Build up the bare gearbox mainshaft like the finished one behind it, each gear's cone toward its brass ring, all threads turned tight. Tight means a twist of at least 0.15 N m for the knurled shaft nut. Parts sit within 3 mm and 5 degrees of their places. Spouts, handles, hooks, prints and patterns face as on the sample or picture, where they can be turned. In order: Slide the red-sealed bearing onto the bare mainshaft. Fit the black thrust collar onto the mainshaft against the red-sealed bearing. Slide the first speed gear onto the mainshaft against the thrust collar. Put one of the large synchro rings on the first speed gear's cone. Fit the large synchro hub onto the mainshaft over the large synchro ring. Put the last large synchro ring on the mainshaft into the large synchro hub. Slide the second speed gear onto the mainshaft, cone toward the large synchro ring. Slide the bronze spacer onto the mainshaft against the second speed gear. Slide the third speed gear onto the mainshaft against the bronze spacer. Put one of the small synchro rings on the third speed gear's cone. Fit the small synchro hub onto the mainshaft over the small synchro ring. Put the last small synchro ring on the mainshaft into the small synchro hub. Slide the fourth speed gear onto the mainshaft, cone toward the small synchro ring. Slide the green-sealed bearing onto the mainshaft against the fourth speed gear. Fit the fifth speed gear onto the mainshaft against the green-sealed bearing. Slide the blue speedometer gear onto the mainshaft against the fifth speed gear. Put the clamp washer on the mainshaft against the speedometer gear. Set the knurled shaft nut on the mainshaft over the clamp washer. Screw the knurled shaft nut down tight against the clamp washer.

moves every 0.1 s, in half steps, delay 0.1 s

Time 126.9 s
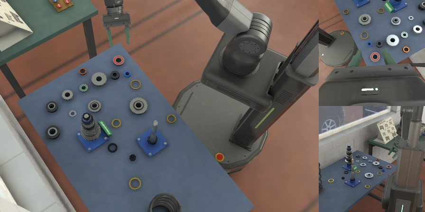C566 R484823460512573433402500482062e520702469

R492584491493510499500
R497570495497506500500
R500546497
R502528501
hold
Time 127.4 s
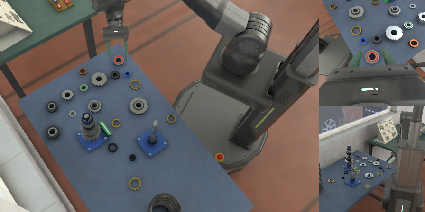C566 R482839459509570430401500487062e514715473

R503502500
hold
hold
R500498500
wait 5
R503498500
hold
hold
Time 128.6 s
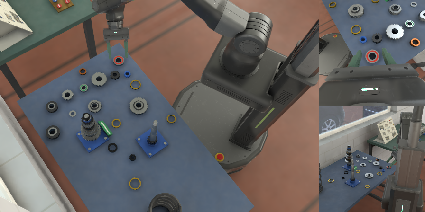C566 R482840459509571430401500487062e514716473

R503508500
R503520500
R503530500
R503532497
R501522498
R501512498
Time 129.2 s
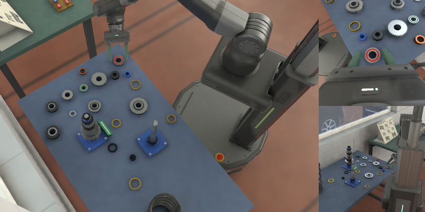C566 R483846458509571430401500487062e512721473

hold
R503500500
R502498501500500500473
hold
hold
